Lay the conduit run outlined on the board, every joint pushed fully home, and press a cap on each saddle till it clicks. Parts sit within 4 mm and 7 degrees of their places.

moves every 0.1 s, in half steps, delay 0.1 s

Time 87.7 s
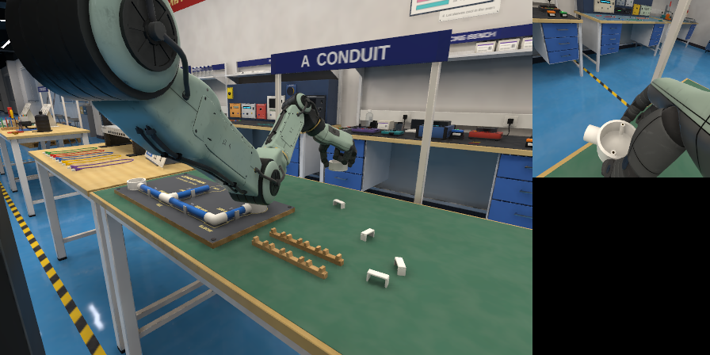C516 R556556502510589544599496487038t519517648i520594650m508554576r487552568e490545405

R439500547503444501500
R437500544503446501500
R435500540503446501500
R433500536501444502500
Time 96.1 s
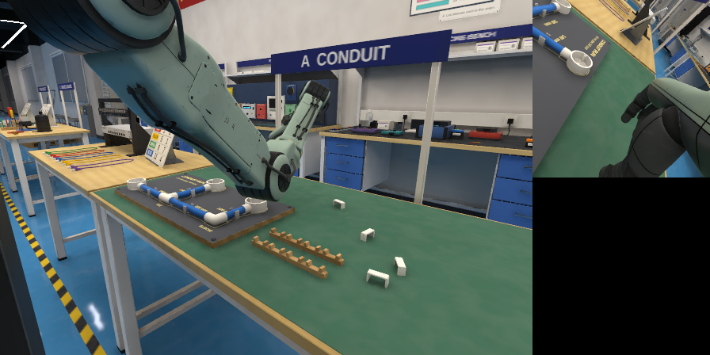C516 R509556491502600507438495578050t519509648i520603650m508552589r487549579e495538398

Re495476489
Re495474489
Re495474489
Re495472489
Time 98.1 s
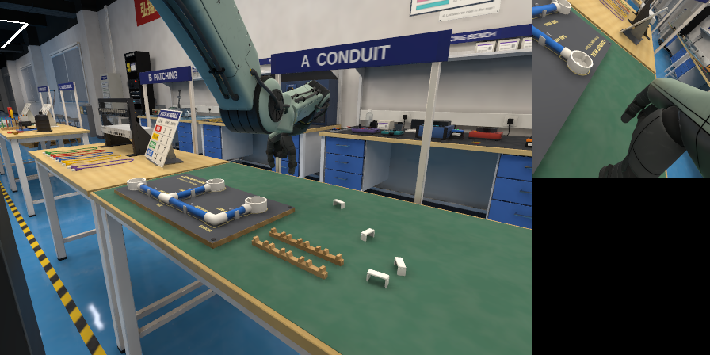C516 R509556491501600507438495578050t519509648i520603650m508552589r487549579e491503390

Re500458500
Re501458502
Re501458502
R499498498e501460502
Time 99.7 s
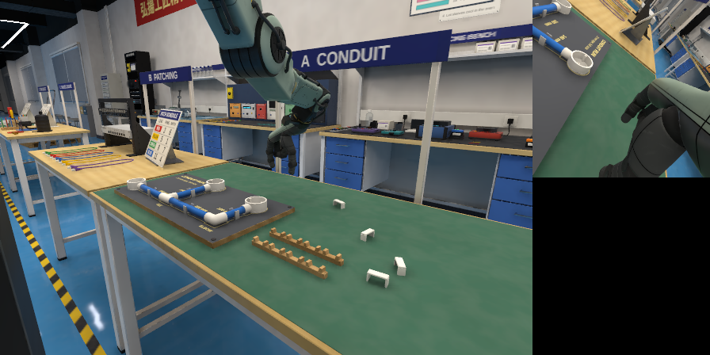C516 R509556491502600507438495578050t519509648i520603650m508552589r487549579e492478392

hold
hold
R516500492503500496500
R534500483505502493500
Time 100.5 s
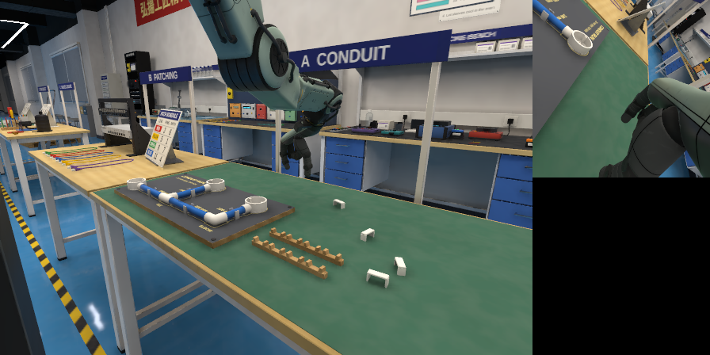C516 R524557483514598516440495580050t519509648i520603650m508552589r487549579e493485384

R596510437516508474500
R589516437516508474500
R574532442515508477500
R559546452511506481500
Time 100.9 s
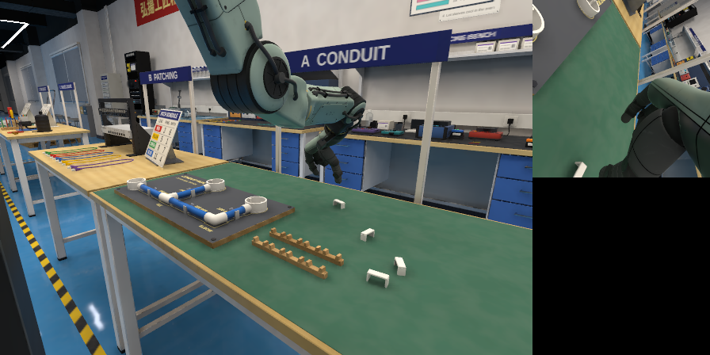C516 R545559470533591527445496583050t519509648i520603650m508552589r487549579e492493369

R536548470507504487500
R514542488
R503524496
R500506500
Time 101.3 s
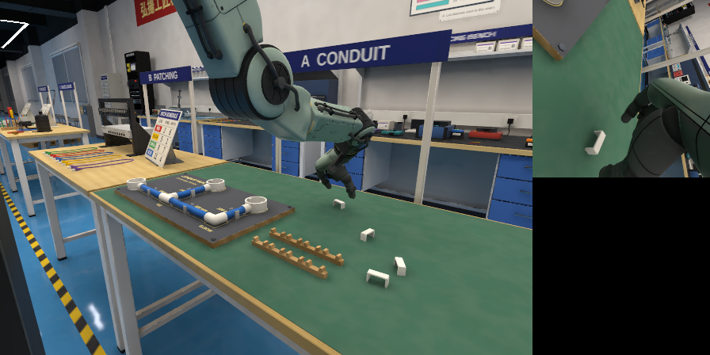C516 R552569465540587530446496584050t519509648i520603650m508552589r487549579e492495364

hold
hold
R497518499t501503500i500497500
R497536499t501506500i500494500
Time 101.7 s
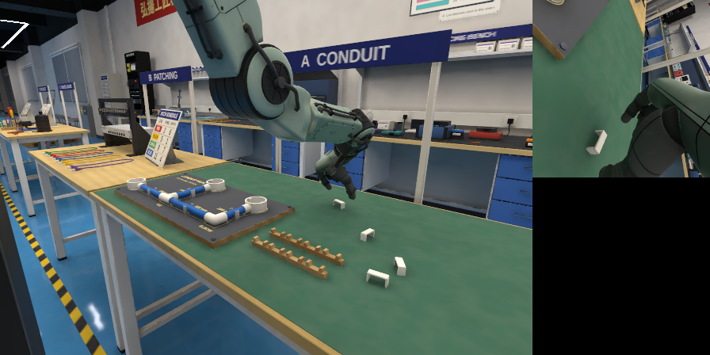C516 R552570465540587530446496584050t519509648i520603650m508552589r487549579e493495365

R499540498t500509500i500491500
R500532500t500511500i500494500
R500520500t500504500i500495500
Rt500503500i500495500
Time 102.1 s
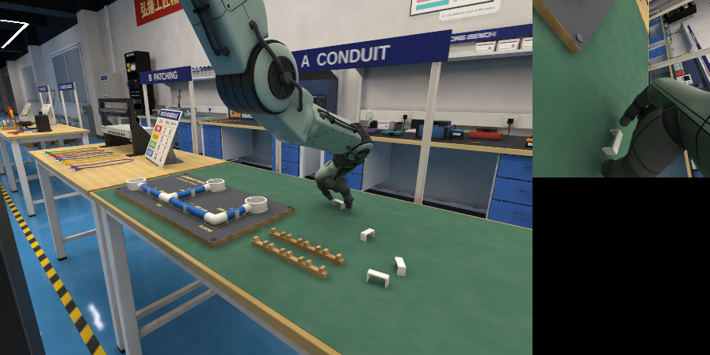C516 R552578465540587529446496584035t520519648i520595650m508552589r487549579e495493367

Rt500498500i500499500
Rt500504500i500496500
Rt500501500i500499500
hold
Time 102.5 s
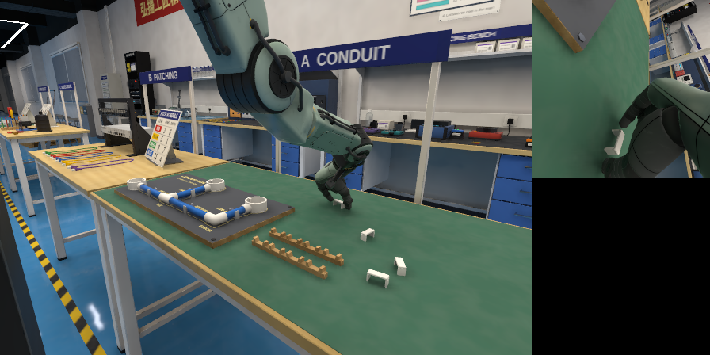C516 R552578465540587530446496584032t520520649i520591650m508552589r487549579e495493367

Rt500507499i500493499m500500498r500500499
Rt500502500i500497500m499500501r500500501
Rt500504500i500496500
Rt500503501i500497501
hold
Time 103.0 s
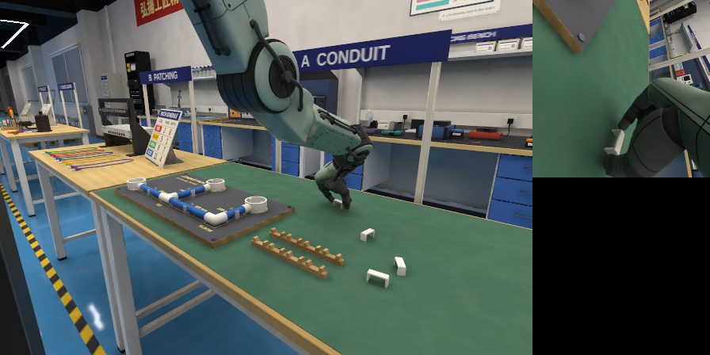C516 R552578465540587530446496584027t520524648i520587650m508552589r487549580e495493367

Rt500504500i500496500
Rt500505500i501494500
Rt500505500i501494500
Rt500501500i500498500
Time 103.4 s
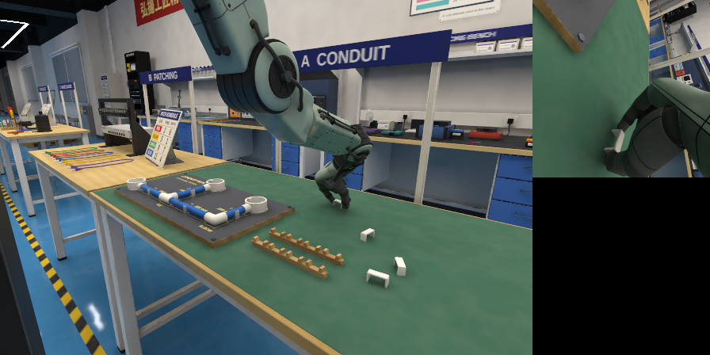C516 R552578465540587530446496584020t520529649i520583650m507552590r487549580e495493367

Rt500506498i500493498m500500499r500500498
Rt501514496i501486496m501499496r500500496
Rt502520495i503481495
R500496500m500500496r500500496
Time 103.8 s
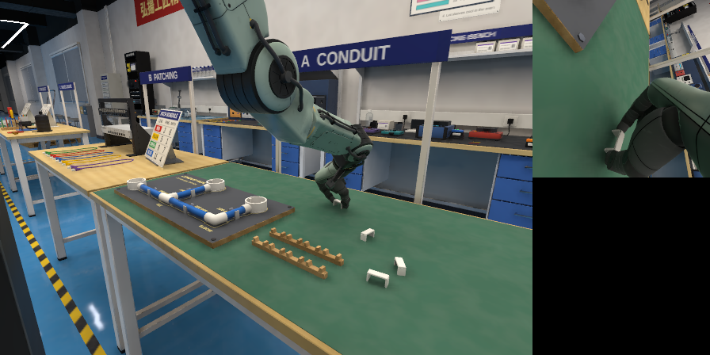C516 R552578465540587530446496584017t520530648i520580650m508552587r487549577e495493367

R500480500m500500496r500500497
R499460498m500500496r500500497
R496434500500498500500m500500496r500500497
R487416505500494500500
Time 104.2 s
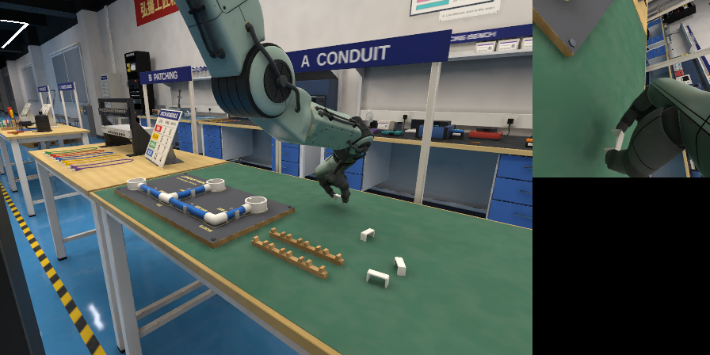C516 R552571464540587530446496584016t520531648i521580650m508552583r487549573e493494365

R455424509500482500500m500500496r500501497
R421442513500466500500
R395468515500454500500t502519495m500500497r500501497
R382488515500448500500m500501498r500501497
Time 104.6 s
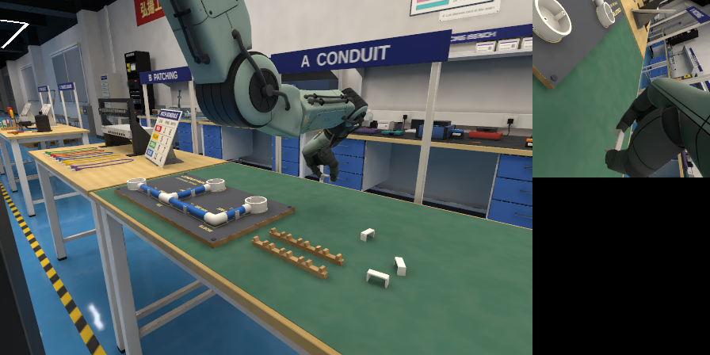C516 R539556467535586537432496573016t520531648i521580650m508552578r487550570e488497362

R377502509498446501500
R378502504499444503500
R380500498499444503500i502481494m500501499r500501499
R379500492499444503500
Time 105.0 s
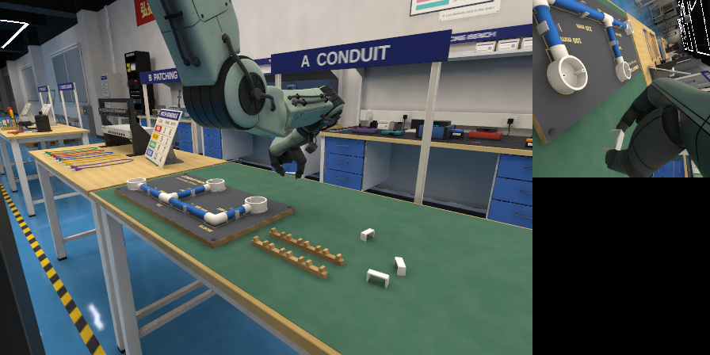C516 R512556469518586547408497540017t520531648i521580650m508553577r487551568e483498363

R381500487499444503500
R384500483499442503500
R387500477499442503500
R390500473499444503500
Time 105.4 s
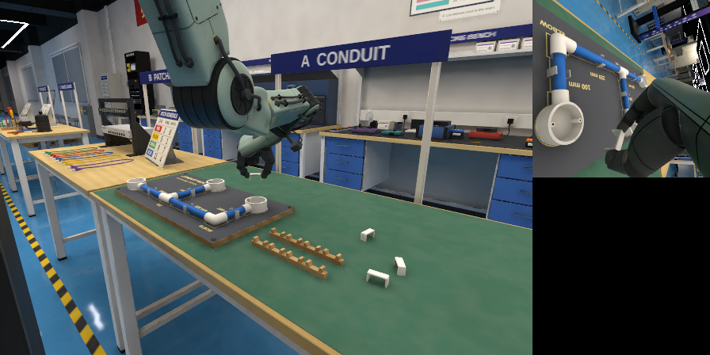C516 R485556465497587550400497499017t520531648i520580650m508554576r487552567e479499365

R393500467499444503500
R396500463499442503500
R400500459499442503500
R406502456498444501500
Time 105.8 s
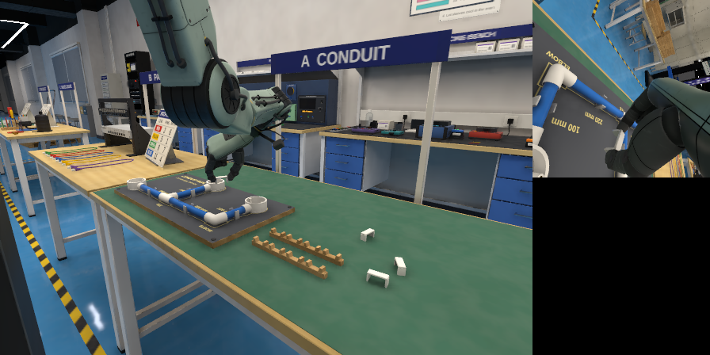C516 R459556456474587543412497453017t520531648i520580650m508554576r487552567e472498369

R415516456498448501500
R427532459499454503500
R454540472499468503500
R479540486498486501500
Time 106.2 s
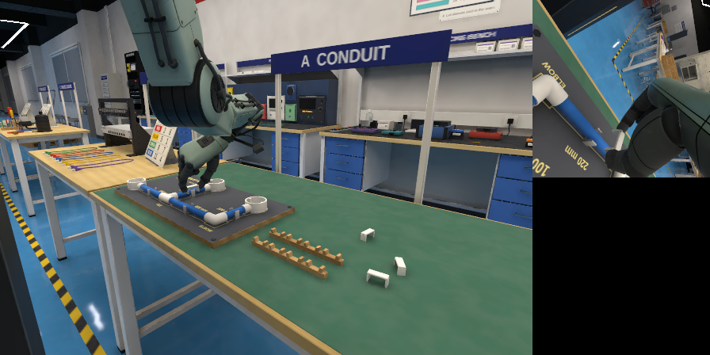C516 R444561448462587533430497428017t520531648i520580650m508554576r487552567e468498370

R493526495498496501500
R499510498
hold
hold
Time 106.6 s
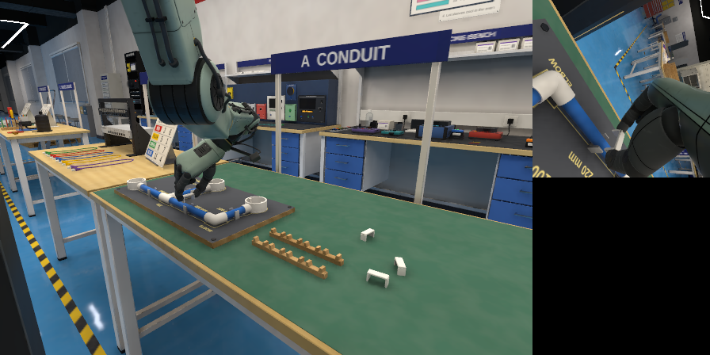C516 R442565447461587531433496426017t520531648i520580650m508554576r487552567e467497372

R500506500
R500516500
R500520500
R501520502
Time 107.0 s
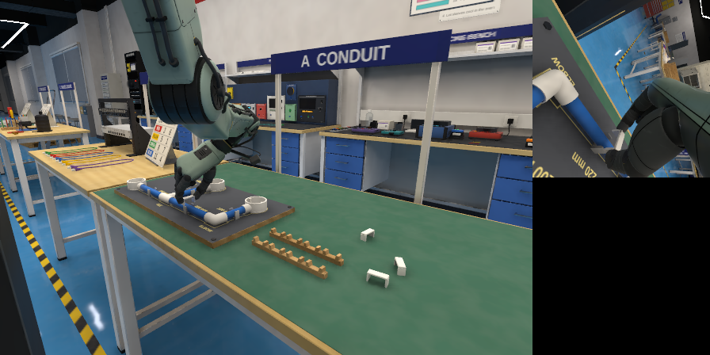C516 R442568447461587531433496426017t520531648i520580650m508554576r487552567e467497373

R500518500
R500516500
R500510500
hold
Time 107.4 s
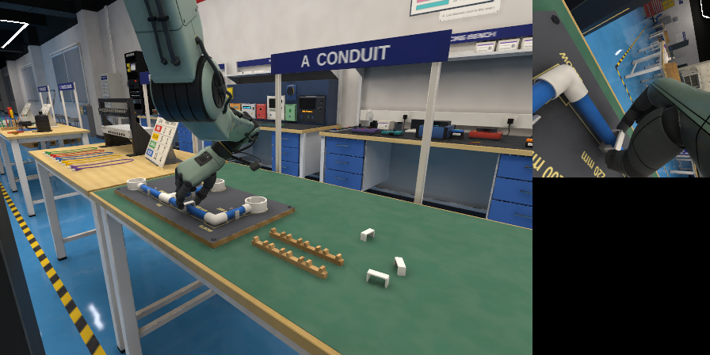C516 R442571447461587531433496426017t520531648i520580650m508554576r487552567e467496374

hold
R500510500
R500518500t502521494i503480494
R501520497i503479494
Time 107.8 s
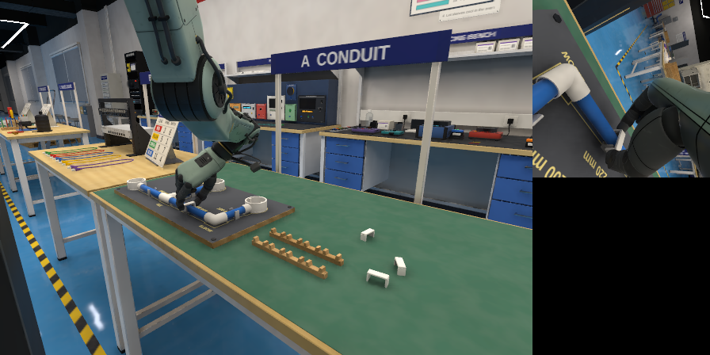C516 R442572447461587531433496426017t519531648i520580650m508554576r487552567e467496375

R499524498
Rt503520495
hold
R497520499
hold
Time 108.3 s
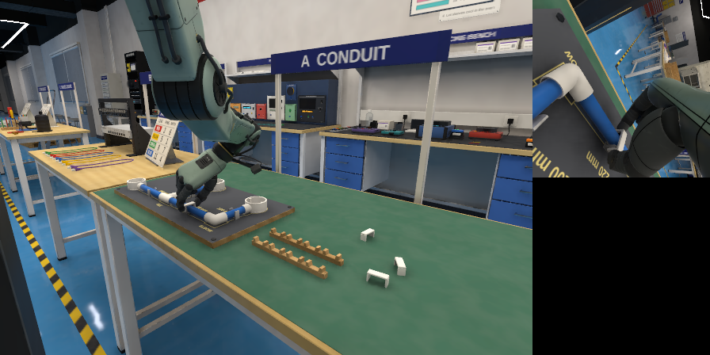C516 R442573447460586531433496426016t517532648i520581650m508554576r487552567e468496375

R497518499
R497510499
R497500499
R498496501
R498494501
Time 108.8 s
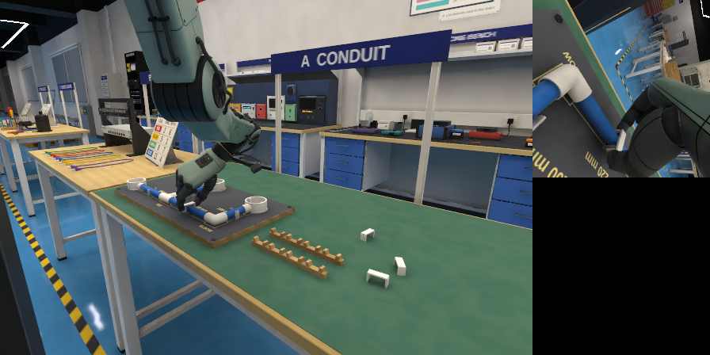C516 R442572447461587531433496426017t518531648i520581650m508554576r487552567e467497374

hold
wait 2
R500498500t501511498i502489498
R500500500t499500500i500499500
R500502500t500499500i500501500
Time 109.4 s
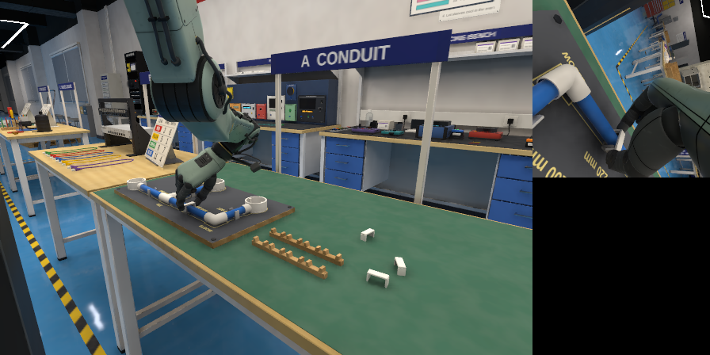C516 R442572447461587531433496426018t519530648i520581650m508554576r487552567e467497374

hold
Rt500499500i500500499
Ri500501500
Rt500495500i499505500m500500501r500500501
R500496500t501492500i499509500m500499506r500498506
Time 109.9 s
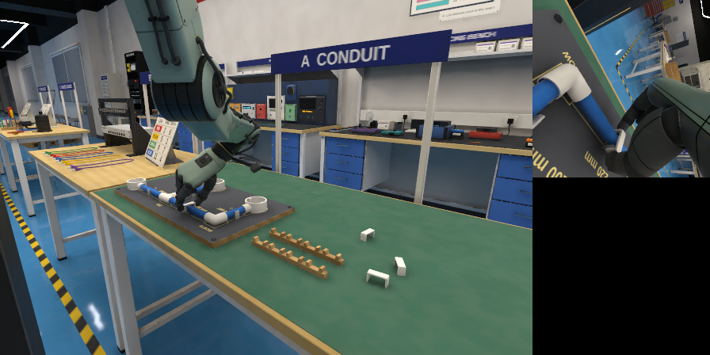C516 R442572447461587531433496426021t518528648i520583650m508554576r487552567e467496374

R500480500t501494500i499507500m500500507r500496508
R502458499i500503500m500500507r500497508
R513436500500506500500m500500507r500499507
R532426501500516500500m500499506
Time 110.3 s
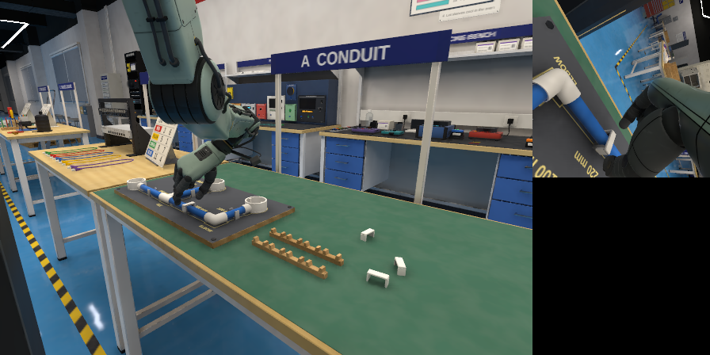C516 R443566447461587531432496427031t519522648i519591650m508553584r487548576e467497373

R561446500500532500500
R587474498498546501500m500500502r500500501
R601492495498552501500r500500501
R602498493500552500500
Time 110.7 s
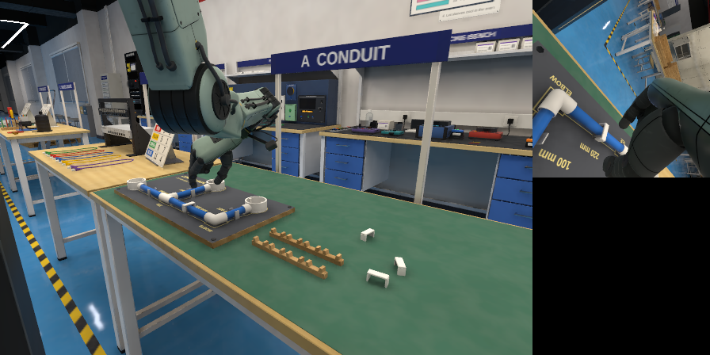C516 R458556447471587540415496447031t519522648i519590650m508552589r487548579e470500365

R599502487500552500500
R598502481499554498500
R598500477499554498500
R598500472499554498500
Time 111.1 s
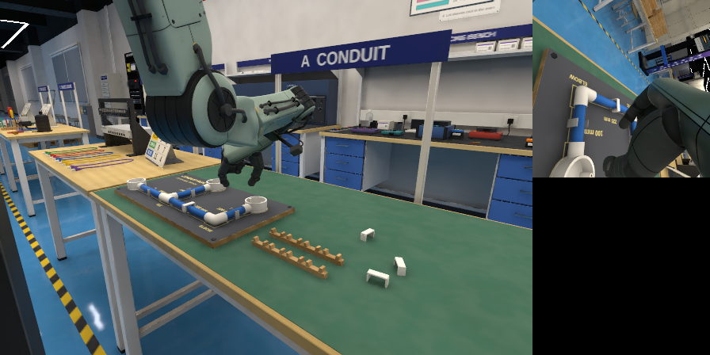C516 R484555444491587548401495490031t519522648i519590650m508553589r487548580e473504351

R596502469499554498500
R593502466499552498500
R590502461499552498500
R590500456499554498500
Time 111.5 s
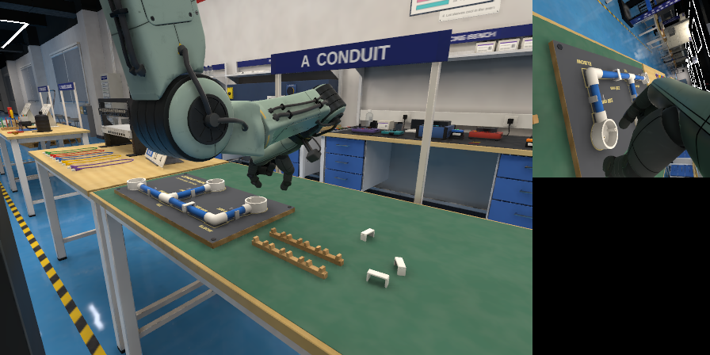C516 R503556438508588547403495524031t519522648i519590650m508553589r487548580e472505344

R587500451499554498500
R585502447499554498500
R582502445499554498500
R580502441497554499500
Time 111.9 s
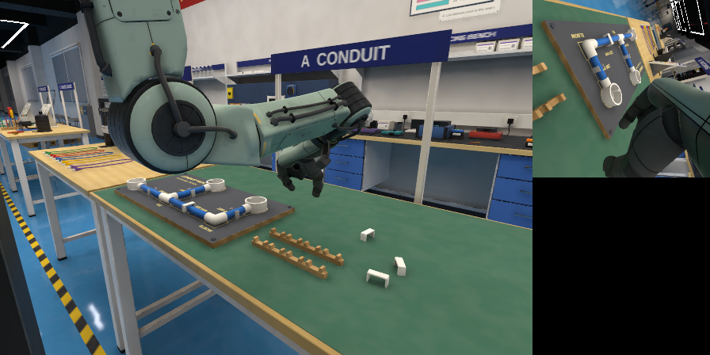C516 R525556425527588539424495565031t519522648i519590650m508553589r487548580e467507335

R576500438497554499500
R574500433499554498500
R570500430499554498500
R566502428496554497500
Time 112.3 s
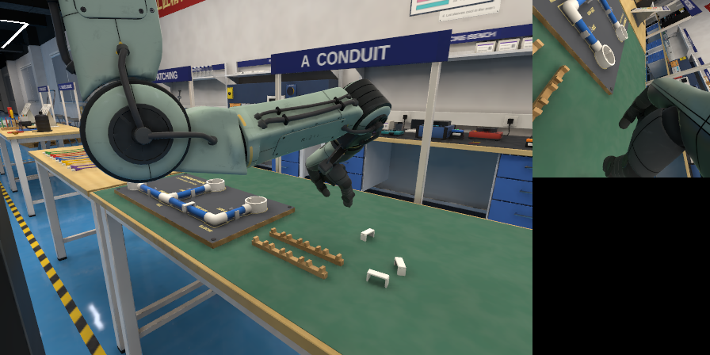C516 R541555410539589525456495590031t519522648i519590650m508553589r487548580e461508330

R562502423497554499500
R561500422499554498500
R556504420497552499500
R549512421497550499500
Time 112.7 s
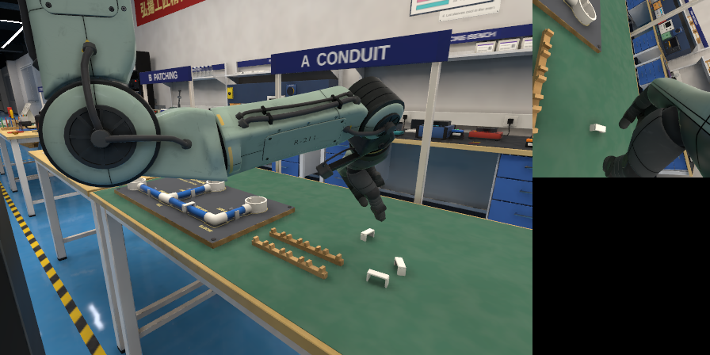C516 R553556394544589509490495599031t519522648i519590650m508553589r487548580e457508328

R539534431497544499500
R529554447499534498500
R516556469499520498500
R506546486
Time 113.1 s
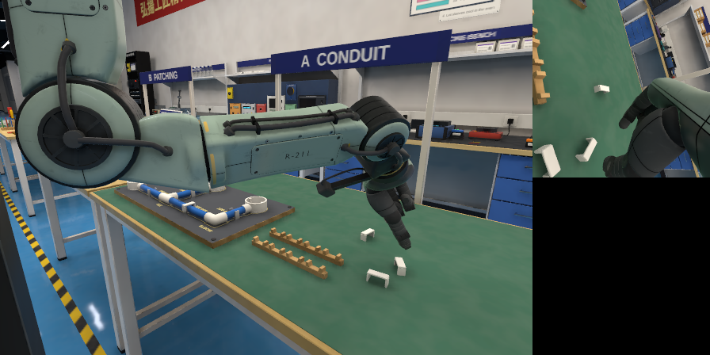C516 R562565380544589496519495598031t519522648i519590650m508553589r487548580e453507327

R500528496497502499500
hold
R500500500499500498500
hold
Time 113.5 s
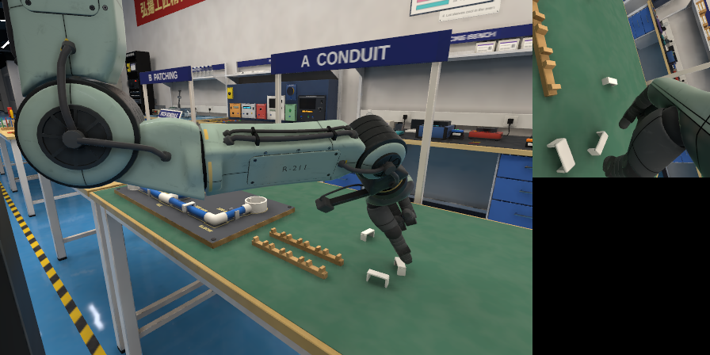C516 R562569379545589494520496598031t519522648i519590650m508553589r487548580e453507327

R500502500
R500518500
R500536500
R500540500
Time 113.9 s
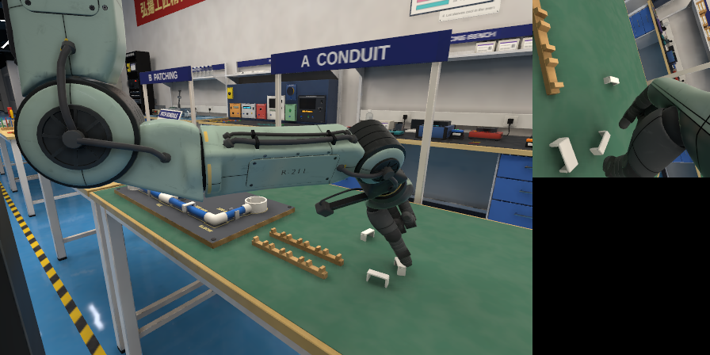C516 R562571379545589494520496598031t519522648i519590650m508553589r487548580e453507327

R500534500
R500520500
hold
hold
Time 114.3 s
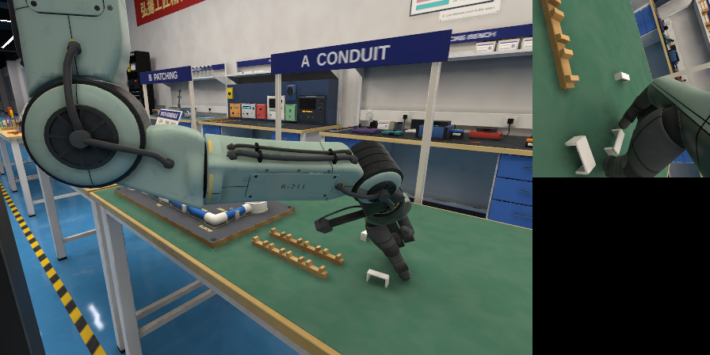C516 R562578379545589494520496598031t519522648i519590650m508553589r487548580e454507327

hold
Rt500501500i500498500
Rt500505500i500495500
Ri500495500
Rt500504500i500495500
Rt500503500i500495500
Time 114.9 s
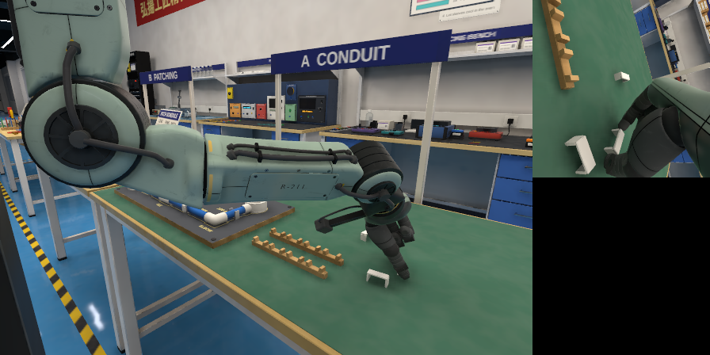C516 R562577379545589494520496598025t519526648i520586650m508553589r487548580e454507327

Rt500503500i501495500
Rt500503500i501494500
Rt500504500i501495500
Rt500502500i500497499
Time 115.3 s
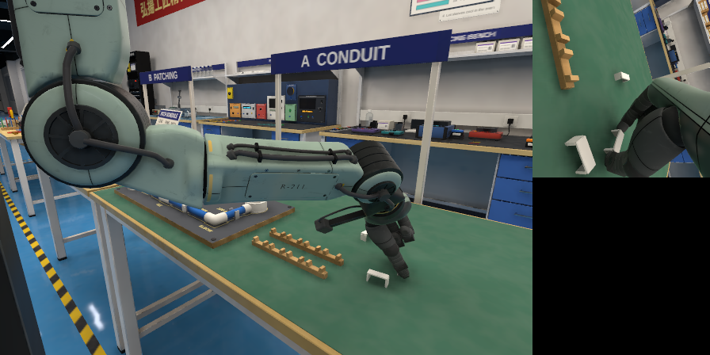C516 R562577379545589494520496598020t520528649i520581650m508553589r487548580e454507327

Rt501510498i501490497m500500498r500500497
Rt501517496i502484495m500500496r500500496
Rt502519495i503483495
R500498500t502519495i503482495m500500496r500500496
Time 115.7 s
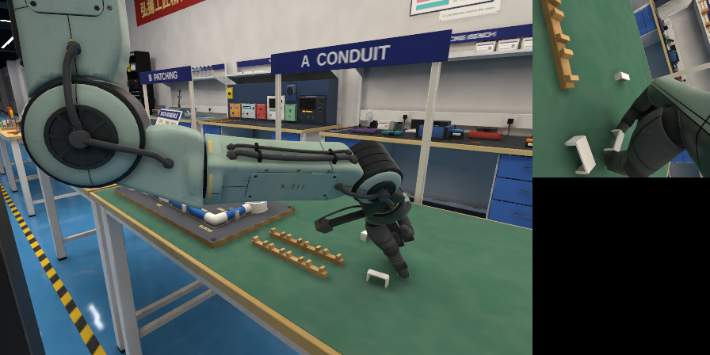C516 R562577379545589494520496598018t520529648i520579650m508553586r487548577e454507327

R500484500m500500496
R500464500m500500496r500500497
R498438501m500500496r500501497
R495420507500498500500
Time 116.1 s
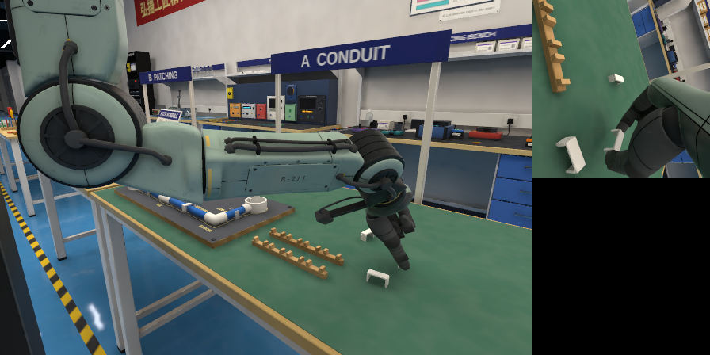C516 R562572379545589494520496598017t520530648i521580650m508553582r487548573e453507327

R481422530500490500500m500500496r500501497
R466436556500482500500
R448462578500476500500m500501497r500501497
R436488589501470502500
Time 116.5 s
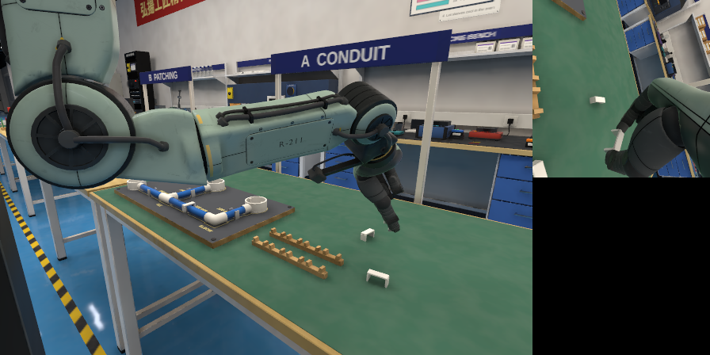C516 R556556388546589498511496599017t520530648i521580650m508553577r487550570e451507326

R427500589501468502500
R420500586501468502500r500502499
R415500580501466502500
R410502575501466502500
